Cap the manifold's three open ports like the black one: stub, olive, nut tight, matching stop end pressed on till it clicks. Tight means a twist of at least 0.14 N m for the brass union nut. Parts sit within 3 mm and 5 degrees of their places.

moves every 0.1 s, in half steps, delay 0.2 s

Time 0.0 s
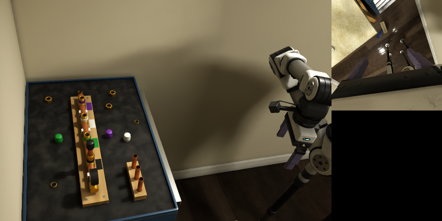C543 R613667395500600499508501600110e627644477

hold
B501498501
B505495505
B510489510
B515483514
B520478518
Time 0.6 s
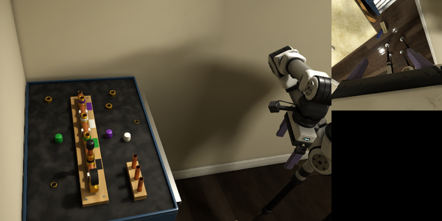C543 R612667395500600500506501600110e624644478

B524474522
B528470526
B531467529
B534464532
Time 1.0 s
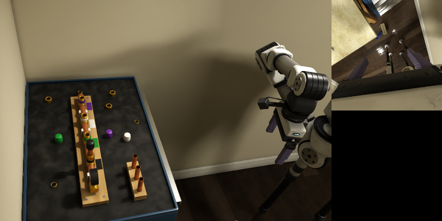C543 R604667399500600499500501600110e611644483

B536461534
B538460535
B538459535
B538459535
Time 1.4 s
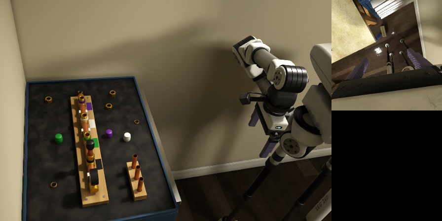C543 R591667404500600499490501599110e590644488

B538460535
B537462534
B534464532
B531466529
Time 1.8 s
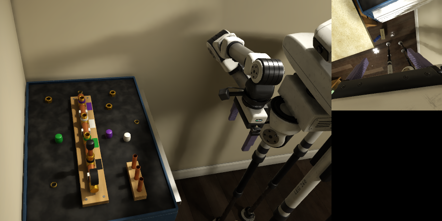C543 R577667407500600499479501598110e567644491

B528469526
B525473523
B521478520
B516483515
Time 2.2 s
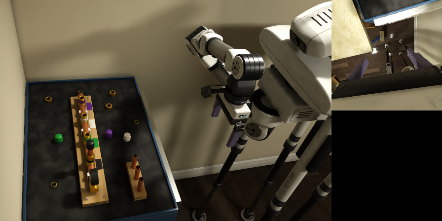C543 R566667409500600499471501596110e549644491

B510488510
B505493506
B502498503
B502499502
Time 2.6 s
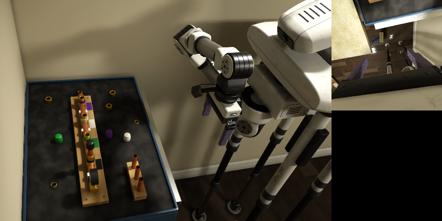C543 R562667409500600499468501595110e542644491

B504497503
B506495506
B507494508
B507494508
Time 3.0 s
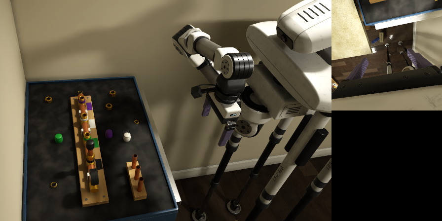C543 R561667409500600499467501594110e540644490

B495506493
B488513484
hold
hold
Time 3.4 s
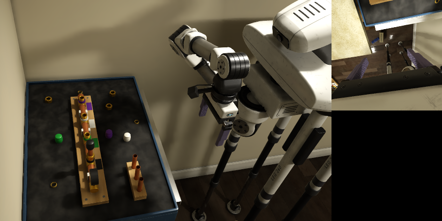C543 R563667409500600499469501595110e542644491

hold
hold
hold
hold
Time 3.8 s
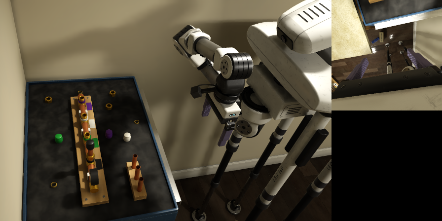C543 R562668409500600499468501595110e543644491

hold
hold
hold
hold
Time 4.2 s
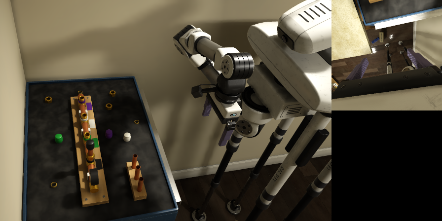C543 R562667409500600499468501595110e543644491

hold
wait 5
B499501498
B497503496
B496504495
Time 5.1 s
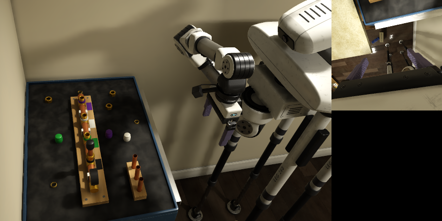C543 R562667409500600499469501595110e543644491

B496503496
B502497503
B507489512
B511481521
